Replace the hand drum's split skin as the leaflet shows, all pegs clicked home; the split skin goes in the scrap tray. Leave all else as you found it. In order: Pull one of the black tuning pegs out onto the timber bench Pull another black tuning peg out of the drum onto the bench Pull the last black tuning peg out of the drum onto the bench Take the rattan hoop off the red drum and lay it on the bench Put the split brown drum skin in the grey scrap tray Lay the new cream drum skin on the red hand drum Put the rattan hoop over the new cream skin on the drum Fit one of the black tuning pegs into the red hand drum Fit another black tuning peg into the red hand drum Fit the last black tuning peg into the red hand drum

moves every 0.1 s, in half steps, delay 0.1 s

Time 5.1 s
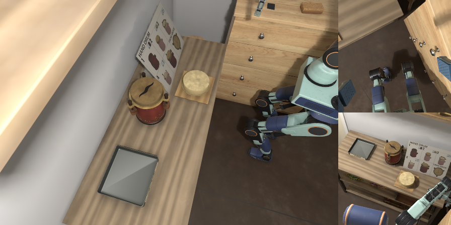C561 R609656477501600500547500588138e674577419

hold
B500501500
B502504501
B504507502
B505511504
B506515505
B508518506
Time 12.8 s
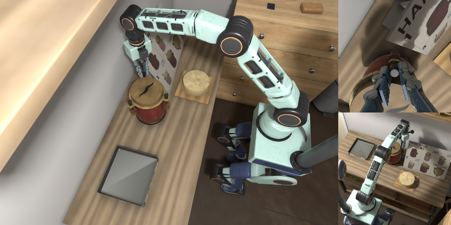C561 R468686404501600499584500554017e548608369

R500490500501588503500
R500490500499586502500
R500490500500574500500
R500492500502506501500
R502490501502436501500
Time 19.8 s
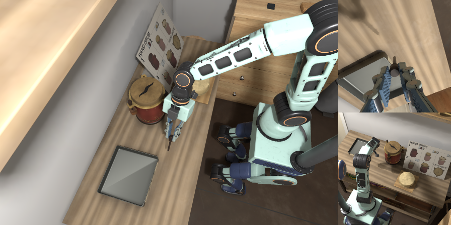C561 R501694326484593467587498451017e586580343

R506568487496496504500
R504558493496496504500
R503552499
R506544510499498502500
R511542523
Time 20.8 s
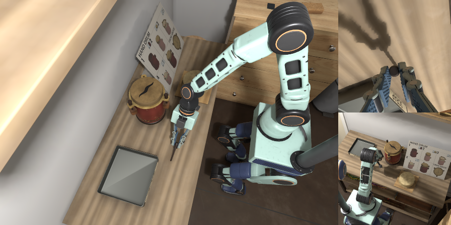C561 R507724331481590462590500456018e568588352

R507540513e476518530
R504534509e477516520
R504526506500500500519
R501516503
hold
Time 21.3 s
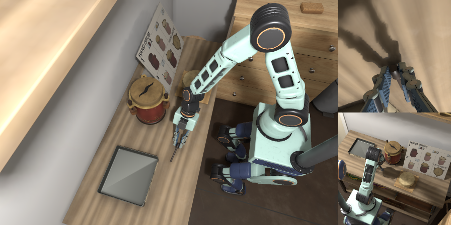C561 R509733333481590461590500456020e563592359

hold
hold
hold
hold
hold
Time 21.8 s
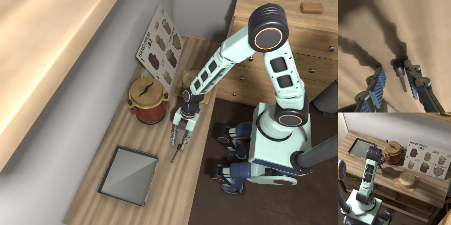C561 R509733333481590462590500456037e563592358

hold
R497456505504506496500
R495414511510510489500
R487390513512512488500
R474390521513514487500
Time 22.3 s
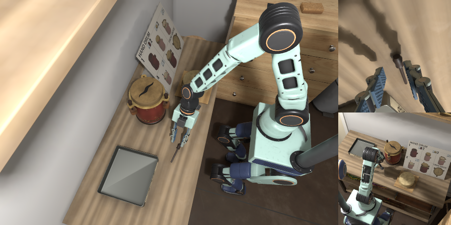C561 R508721335484593467587498451037e573584348

R462388526513516487500
R454392529515514487500
R445394535515514487500
R439404537515516487500
R431408540514516489500
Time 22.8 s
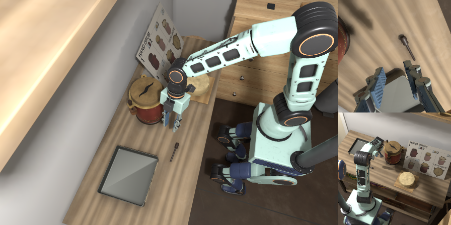C561 R496692343491598481579496439037e579582342

R425412543514516489500
R420422545514516489500
R414432547515516492500
R407444548514512494500
R401458551512510495500
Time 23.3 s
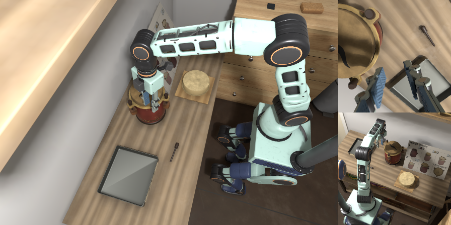C561 R478672354498600494570498429037e565589341

R408494546506506496500
R422524540
R450546524
R476552513
R492534503
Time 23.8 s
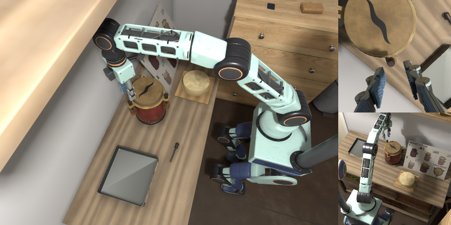C561 R457671365501600500567499425037e542608346

R497512501
hold
hold
R497522501
R496546503
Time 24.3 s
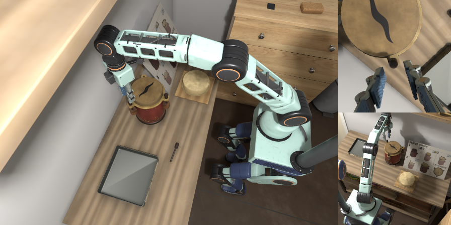C561 R455676365500600500567500425037e541609346

R496554503
R500544500
R501524498501500503500
hold
hold
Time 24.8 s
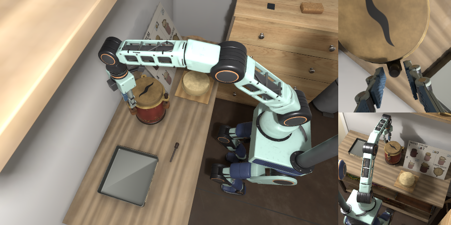C561 R455687365500600500567500425037e541610346

R499500502500500500463
hold
hold
hold
hold
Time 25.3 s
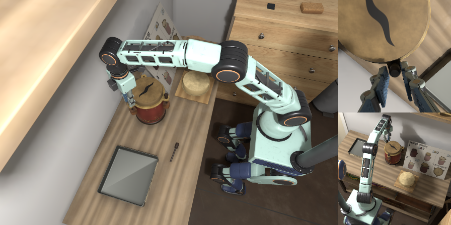C561 R455687365499600500567501425018e541609346

hold
hold
hold
R500498500500526500500
R500496500500554500500
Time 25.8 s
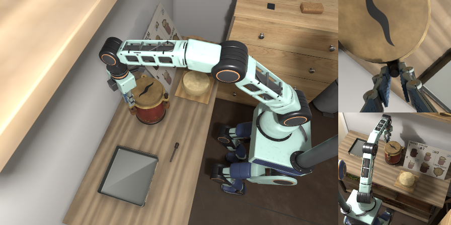C561 R455687365499600500567501425017e541609346

R500494500500564500500
R499494497500554500500
R499492497500502500500
R499492497500446500500
R500490500500418500500
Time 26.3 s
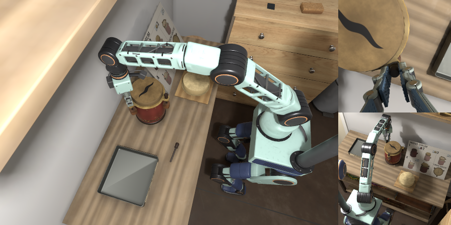C561 R455686365500600501536501407017e540610344

R500490500499412502500
R500490500497414501500
R500490500499426502500
R500490500499486502500
R500490500500550500500
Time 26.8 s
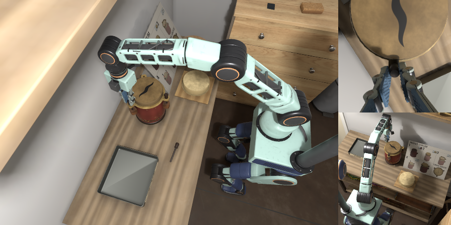C561 R455685365500600500591500458017e541609347

R499490497500580500500
R499492497500588500500
R501490498499588502500
R501490498499574502500
R501488498500502500500
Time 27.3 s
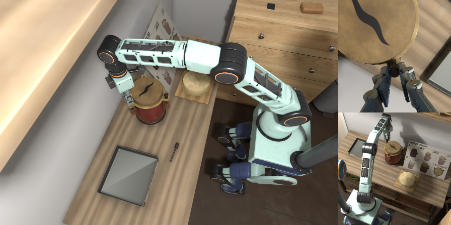C561 R455684365500600501544501410017e540610344

R501490498500428500500
R500490500499394502500
R502488501499390502500
R500488500500390500500
R500490500500388500500
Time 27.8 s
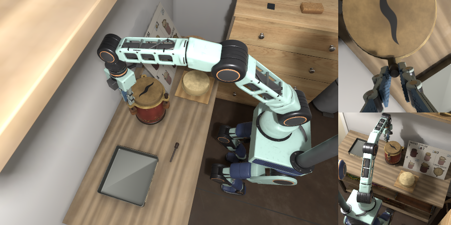C561 R455683365500600500584500446017e541609347

R500490500499388502500
R502490501499390502500
R500490500500390500500
R500490500500406500500
R500490500499484502500
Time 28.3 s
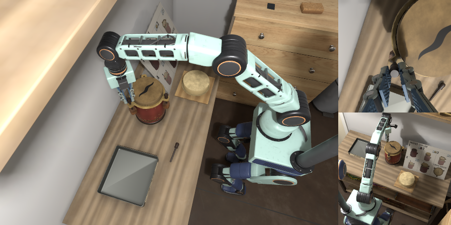C561 R455682365500600500589500546017e542609352

R500490500499566502500
R499490497499602502500
R499490497500610500500
R501490498500610500500
R501490498500612500500
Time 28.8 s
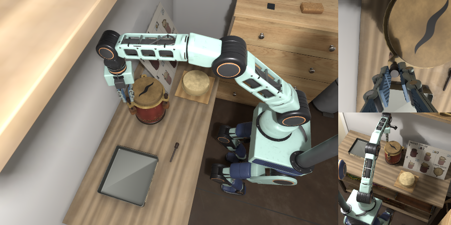C561 R455680365500600500600500501017e541609350

R503490499500612500500
R503490499500612500500
R501492498498610499500
R501492498498594499500
R503490499500518500500
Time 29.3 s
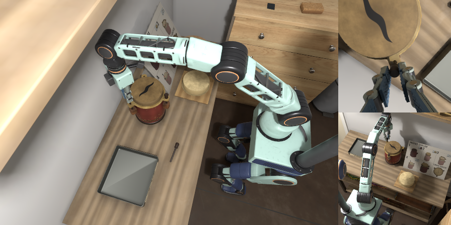C561 R455679365500600500551500414017e541610345

R503490499502434501500
R500486500500396500500
R500486500500390500500
R500488500499388502500
R503488499499388502500
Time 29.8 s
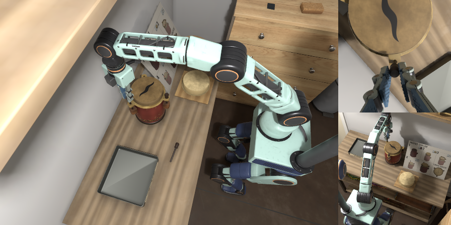C561 R455678365500600501589500455017e541609347

R500488500499390502500
R500488500499390502500
R504488502501388498500
R501490503501396498500
R500496500500434500500e499504515
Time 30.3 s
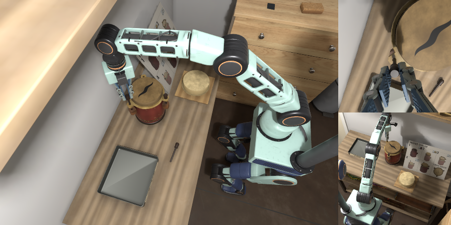C561 R455675365500600499584501554017e542609352

R500498500500476500500
hold
hold
R500484500
R500466500502502501500
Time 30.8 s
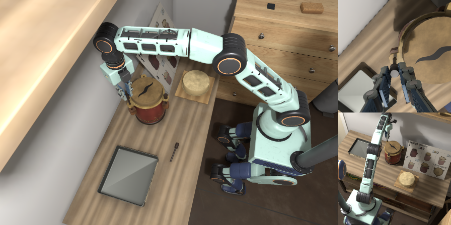C561 R455674365500600499572501570017e542609353

R500456500
R503458495501502498500
R514466471496508498500
R528474443491516500500
R544490417488522501500
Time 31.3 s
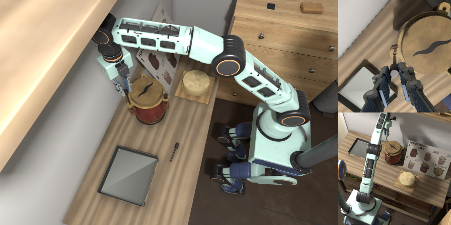C561 R456664363500600499574501567017e542609352

R552512401487524500500
R554530395487524498500
R553536397486526497500
R553542397486526497500
R553546397486526497500
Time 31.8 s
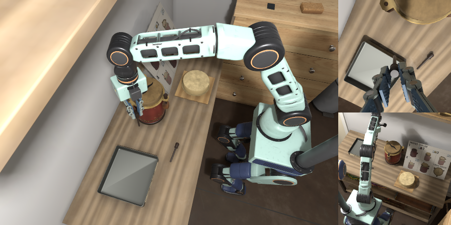C561 R470669334498599487589508546017e561591343

R553548399487526496500
R551552402485526495500
R549554406485524495500
R551556402485524495500
R549556406487524496500
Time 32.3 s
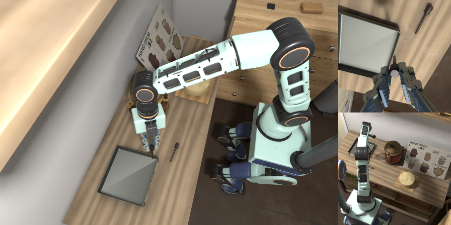C561 R483682310498597476597508524017e568587338

R548562408485524495500
R547566410486524493500
R544566417486524493500
R538566427487522494500
R530562444489518495500
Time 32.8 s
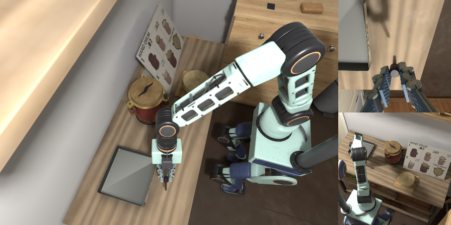C561 R496699285496593465600504501017e569587333

R520558461491514496500
R512554477493510496500
R507550499495506497500
R504544520
R504540533
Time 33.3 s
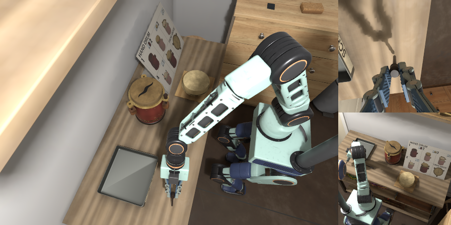C561 R501715276495591459599500488017e563591331

R505544540
R505552536
R505554527
R505548522
R503540517
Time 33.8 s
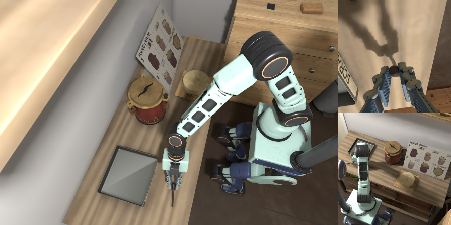C561 R502726285495591458599500488017e556595337

R500534513
R500528509503500499520
R500518504
R500506500
hold
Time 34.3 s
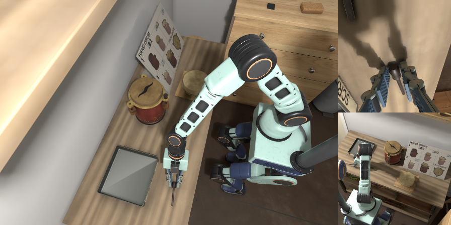C561 R503734288496591458599499488028e551599339

hold
hold
R500472518504488504500
R499440538509476509500e547462505
R497422555512468512500
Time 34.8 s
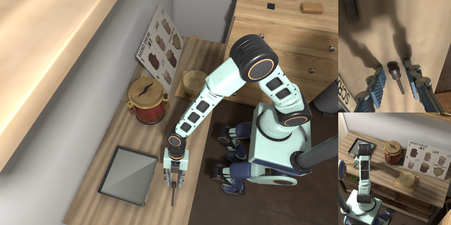C561 R503733290496591459600501492037e553597339

R495422569514464512500
R493422577514464512500
R492424583514462512500
R492426588515460510500
R492430588516462508500
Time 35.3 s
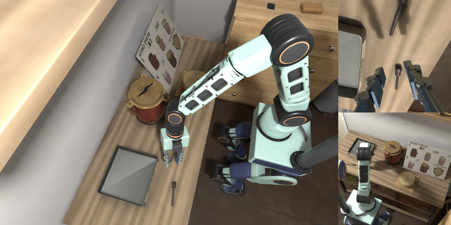C561 R501711308496595469596512525037e569586342

R490430587516462508500
R491432589514460507500
R492436592515460505500
R492438592515460505500
R490440591513460504500
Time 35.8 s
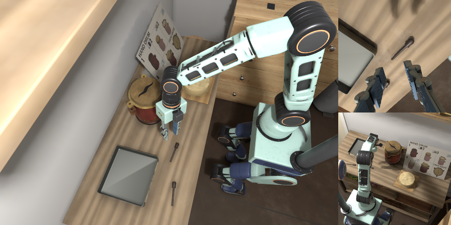C561 R499691335498598482577513562037e580582346

R490440596514460503500
R489446598515460501500
R491452594515462501500
R492464588513466502500
R492476579511470501500
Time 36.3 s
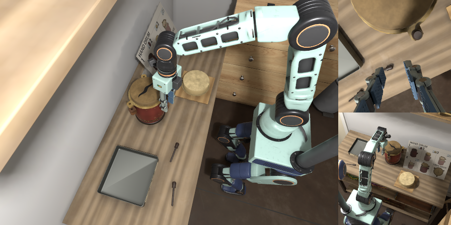C561 R497676361499600494548505587037e580582350

R493500564509474500500
R494518544507480499500
R497516523505488498500
R499506506
R500500500502500501500
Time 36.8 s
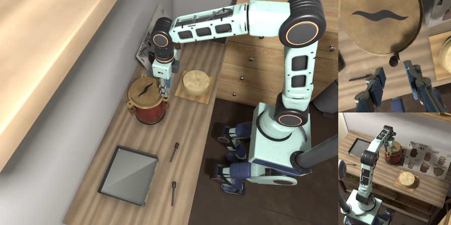C561 R495677373501600500531500595037e577583353

hold
R500504500
R496522500500502500500
R491540500499504502500
R492546498499504502500
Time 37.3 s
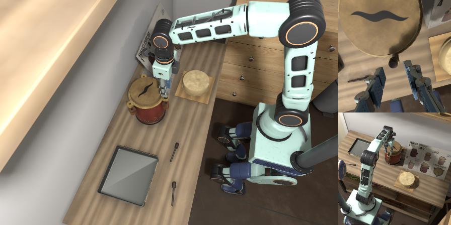C561 R495679373500600500532500595037e577584353

R498540499
R500524500
hold
hold
R500498500500500500463
